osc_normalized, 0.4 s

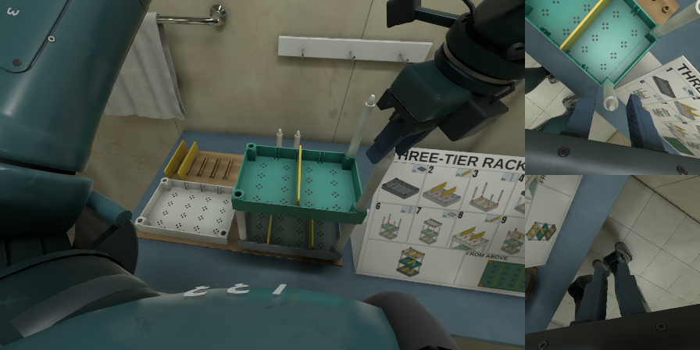R 330 -280 254, 1 1 -100, -43 -90 -1, 14. L 388 2 350, 17 21 -96, 78 -63 0, 34. Base. Head 29 47. Camera 99 38 552, 60 33 -73, 48 -88 0

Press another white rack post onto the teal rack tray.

[0.000, 0.000, 0.000, 0.000, 0.000, 0.000, 0.75, 0.343, 0.385, -0.005, -0.057, 0.043, 0.051, 0.39, 0.000, 0.000, 0.000, 0.000, 0.000]
